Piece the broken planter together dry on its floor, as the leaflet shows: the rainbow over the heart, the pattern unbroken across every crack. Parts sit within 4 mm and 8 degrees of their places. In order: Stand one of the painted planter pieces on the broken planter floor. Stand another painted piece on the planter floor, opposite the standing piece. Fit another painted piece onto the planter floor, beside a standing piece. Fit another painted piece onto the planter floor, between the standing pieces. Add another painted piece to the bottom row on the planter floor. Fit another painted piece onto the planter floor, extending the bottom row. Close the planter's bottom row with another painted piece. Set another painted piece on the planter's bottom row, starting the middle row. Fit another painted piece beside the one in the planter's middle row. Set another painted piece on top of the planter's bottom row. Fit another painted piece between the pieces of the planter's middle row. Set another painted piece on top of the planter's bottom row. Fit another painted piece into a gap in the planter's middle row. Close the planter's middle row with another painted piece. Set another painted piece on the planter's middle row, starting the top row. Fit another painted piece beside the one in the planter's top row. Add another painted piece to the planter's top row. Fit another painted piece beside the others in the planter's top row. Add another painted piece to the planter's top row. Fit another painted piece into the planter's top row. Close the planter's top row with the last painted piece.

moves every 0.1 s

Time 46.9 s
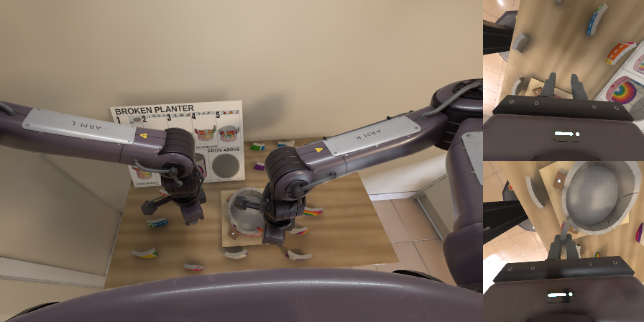C557 R520651291498600500517500599010e591557308 L463652303491600496457500590030e410546296

R452504497499501498500e437494522 L434503503499511503500e460493471
R466509503500501498500e456499511 L437508503499511503500e462500469
R482518503e477509504 L450517501499508503500e472514475
R495526500e491516500 L467526500499505502500e484521484
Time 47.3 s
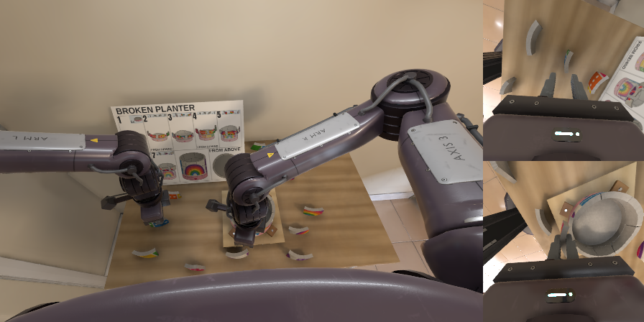C557 R508656291501600500518500598010e571557314 L440656304488599496469500595030e394546282

R502524500e498514499 L484524500500503502500e493520494
R503515500 L496516500e498516499
R501507499 L501508500
R500502499
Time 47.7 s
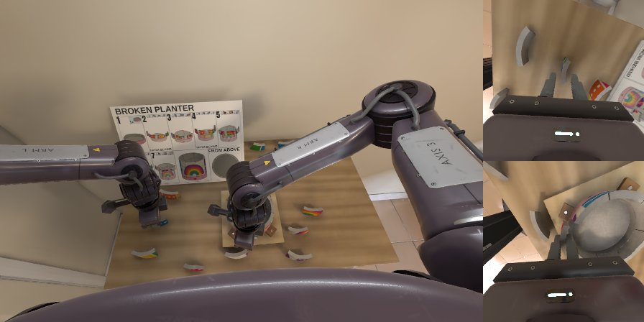C557 R507664291500600500518500598010e569562314 L435664304486599496471500596030e391553280

hold
hold
L501499499
hold
R502499500
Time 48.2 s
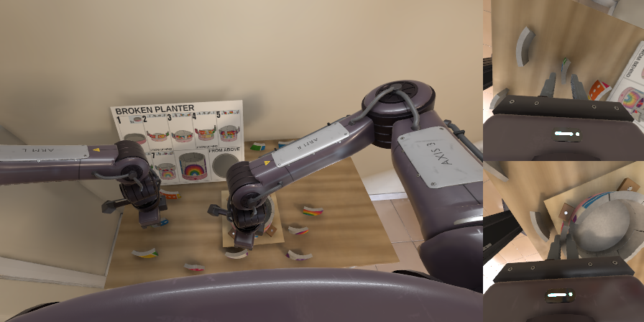C557 R507664291500600500518500598010e569562314 L435664304486599496471500596030e391553280

R503499500 L502499499
hold
R502500499 L502499499
hold
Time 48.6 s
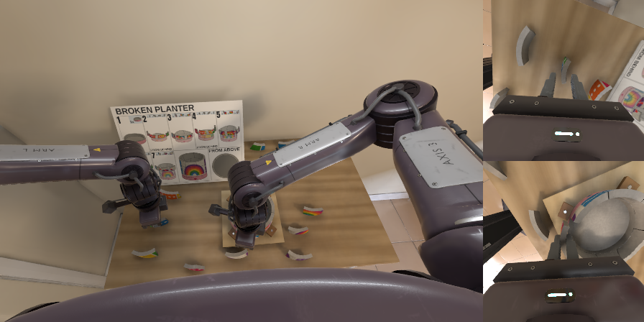C557 R508664291500600500518500598010e570562314 L436664304486599496471500596030e391553280

hold
R501499500
R501499502
R501500504
R501501505
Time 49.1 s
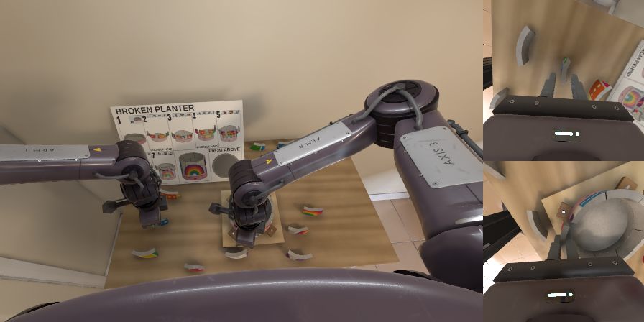C557 R508664293500600500518500598010e570562314 L436664304486599496471500596030e391553281

R502502505
R502502504500501501500 L501500499
R502502502 L501504499
R502502501500500500500 L500509499500501500500
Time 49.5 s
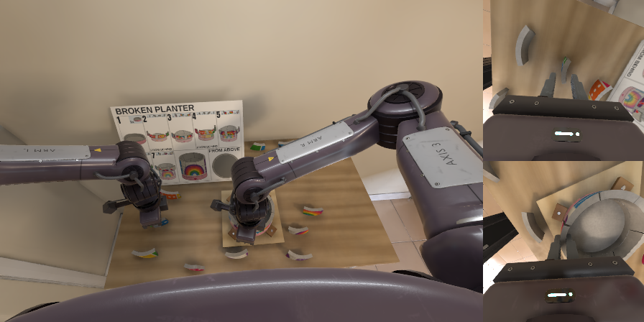C557 R508665295500600500519500598010e571562314 L436665304486599496471500596030e392554281

R501501500 L498515499
R500501499500500500520 L498518499500500500470
L498516499e502512501
L499511498e501509500
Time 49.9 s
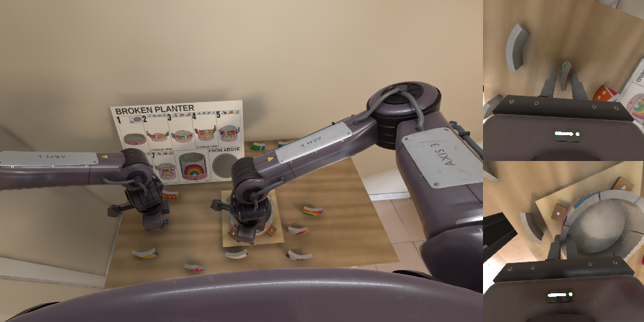C557 R508665295500600500518500598010e571562314 L435672304486599496472500596030e392558281

L500505498e500504500
L501501499
hold
R501500499
hold
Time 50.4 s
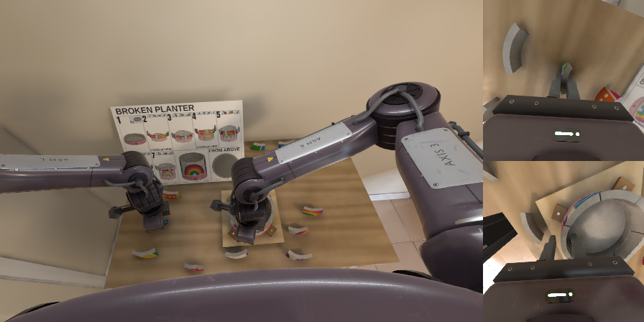C557 R508666295500600500518500598030e571563314 L434674304486599496472500596010e392559281

hold
hold
R502487500500499500500 L501486500
R502473501500497500500 L502472500500501500500
R505462506500492500500 L505461499500504500500
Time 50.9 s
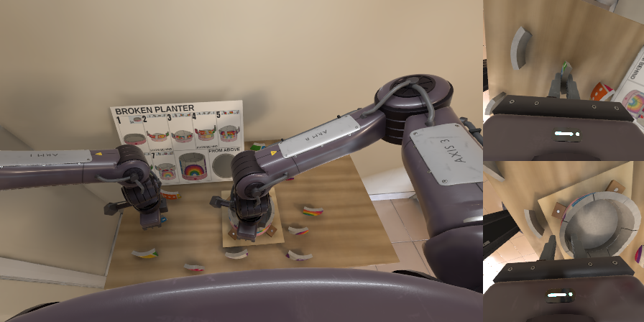C557 R509658295500600500515500599030e573559314 L435666304486599496474500596010e391556280

R509459512500484501500e515467498 L511458499500509499500
R513470522500473501500 L528469503500524498500
R517486531500463501500 L546485505500539497500e524492526
R521496538499456502500e519478493 L555495506499546497500e533495530
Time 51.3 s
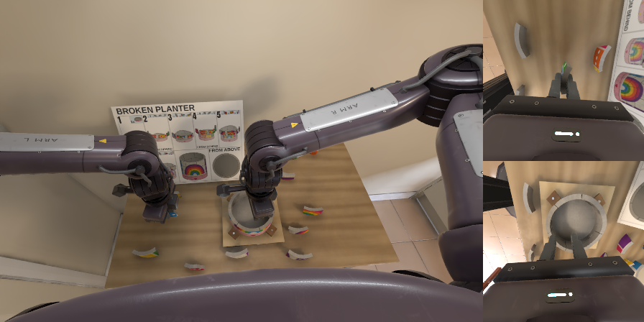C557 R515648307498600499469500595030e581547313 L449655306489599502517500598010e395550284

R523499540499452502500e516479493 L557499506499548496500e536497529
R523499540500451502500e510486494 L557500504498549496500
R522499539500451501500e506487496 L556499503498548496500
R523499540499450501500e499487498 L555499502497547496500
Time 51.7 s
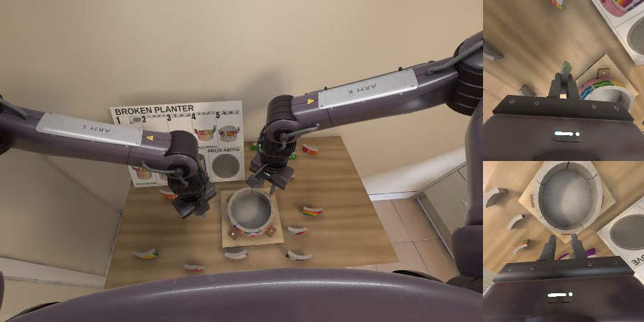C557 R523648323498600496418500557030e586539309 L471656308496600503574501567010e411549296

R523499541499448501500e493488500 L553499502497547497500
R524499543499447501500e486488502 L543499502497538498500
R525500544499446500500e480489504 L526499501498523499500
R525499544499445500500e475491505 L512499500500512499500
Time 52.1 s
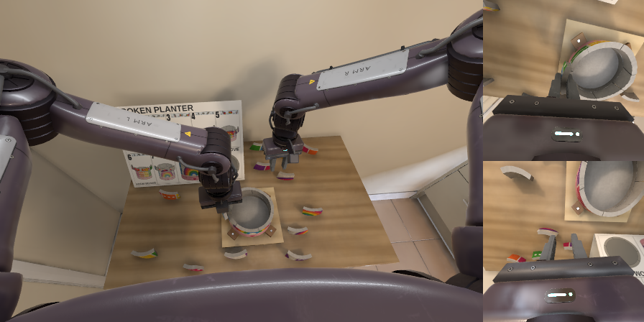C557 R535648345502600493405500470030e580533309 L489655309500600500599500516010e426548302

R524499544499445499500
R523498544499446499500e474504507
R523498543500449499500e483514507
R521505537500455499500e488525508
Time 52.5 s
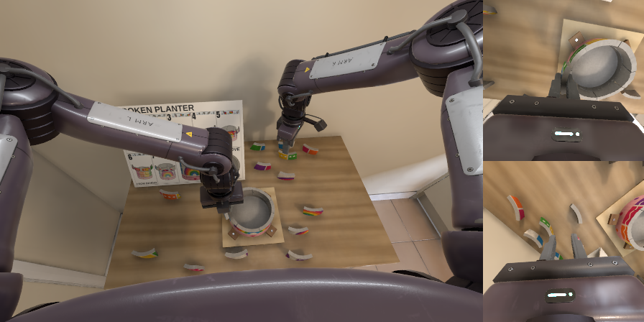C557 R546647365508600496455500411030e572533312 L490655309500600500599500514010e428547303

R518515530500462499500e489532508
R512526521500473499500e490536507
R506536511501484499500e489544504
R502535503501492499500e492541503
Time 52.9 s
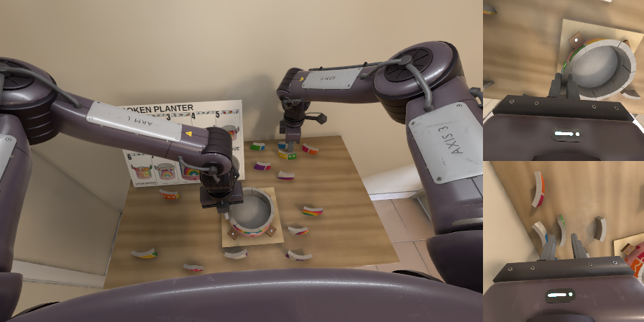C557 R550660373510599498489499401030e568548314 L490655309500600500599500515010e427547302

R501523499e494529501
R500510498e494513500
Re495506500
hold
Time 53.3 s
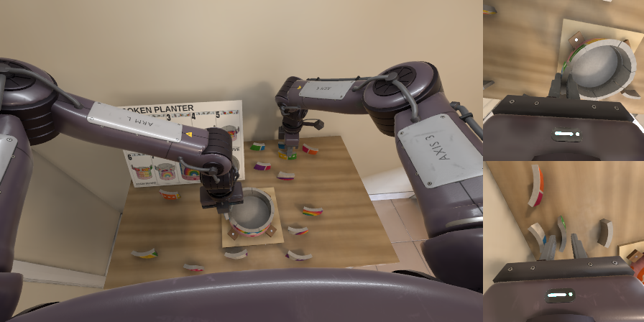C557 R550665374511599499490500401030e567555314 L490655309500600500599500515010e427547303

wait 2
L500499499
hold
R499499498 L499499499
L498499499
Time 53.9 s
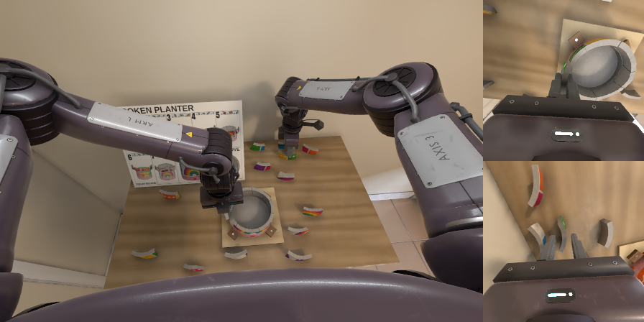C557 R550665374511599499490500401030e567555314 L490655309500600500599500515010e427547303

hold
hold
hold
L501499499
L503499499
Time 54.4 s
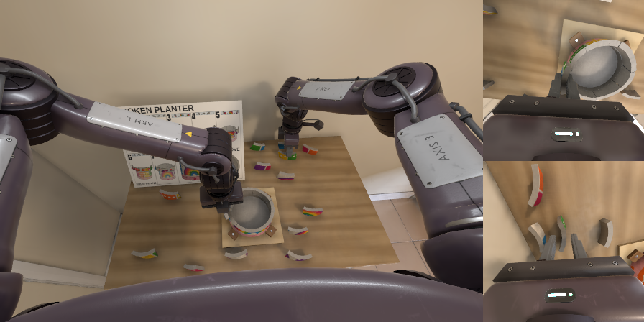C557 R550665374511599499490500401030e567555314 L490655309500600500599500515010e427547302

L505500499
L506501499
L506501500
R500499498 L505502500
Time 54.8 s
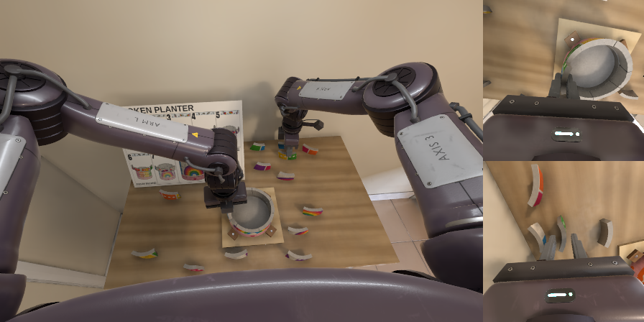C557 R550665374511599499490500401030e567555314 L493656309500600500599500515010e429548303

R500503497 L503502499
R500508497 L501501499
R501514498e494521498 L500501499
R501516498500500500470e493524498 L499502499499500500520
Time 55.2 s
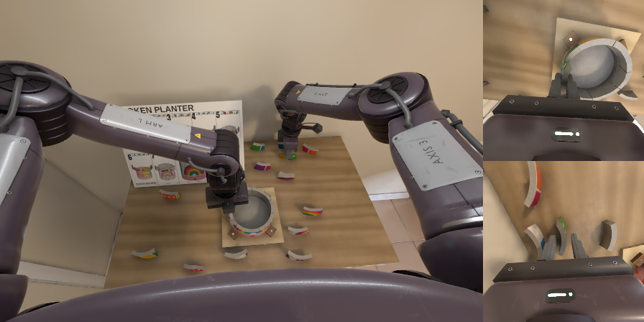C557 R550670373511599499490500401030e567559314 L494657309500600500599500515010e431549304

R502515497e492520498
R501510498e492516499
R500505498e494509498
hold
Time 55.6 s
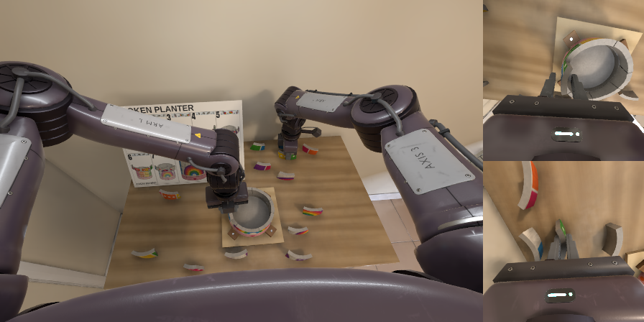C557 R551674373511599499490500401010e566565314 L493657309500600499599500515030e431549304

hold
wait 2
R500497498 L500496499
R500491498 L500492499
R500478498e507494501 L500485499
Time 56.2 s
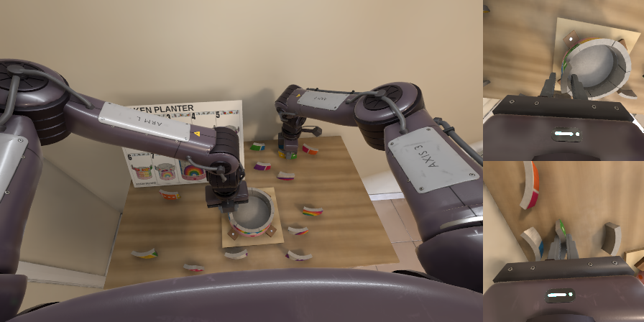C557 R551671373511599499490500401010e567563313 L493655309500600499599500515030e430548303

R499467497e511486500 L499478499
R498462496500502501500 L498475498501502500500
R496461495500505501500 L494476497501506500500
R492460492499509500500 L486477497500513500500
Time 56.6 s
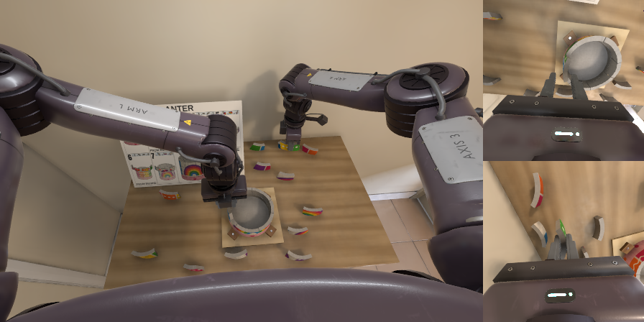C557 R549655372510600499484500401010e574555313 L492645309500600500600500508030e427542302

R488461490499512500500e501479500 L478481496499521500500
R483465487500517500500e502481499 L473494492500529500500
R479470483500522501500e501487499 L470507486501535500500
R476480481500526501500e497489500 L469518476502543499500
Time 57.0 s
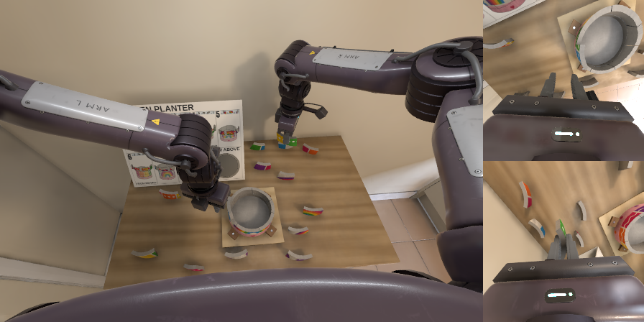C557 R543641367508600497461500408010e577545312 L482642306500600500595500469030e418536298

R475491480500528501500e494493501 L469526467503551498500
R474498479500528501500e494497501 L471529460503554497500
R473499479501528501500e495499501 L474528458503552497500
R474499479501529501500e496501501 L482527458502545496500e473524486
